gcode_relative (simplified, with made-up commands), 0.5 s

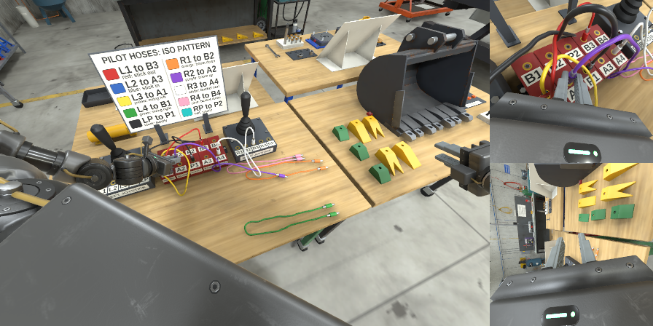R 634 -302 306, 83 35 -44, -20 -56 -81, 27. L 423 479 96, 77 1 -63, 2 -100 1, 13. Base. Head 25 53. Camera 117 31 691, 54 25 -80, 42 -91 0

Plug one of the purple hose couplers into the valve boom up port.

T2 G91 G1 X1.0 Y0.3 Z-3.3 A0.7 B-0.2 C0.0 S0.4
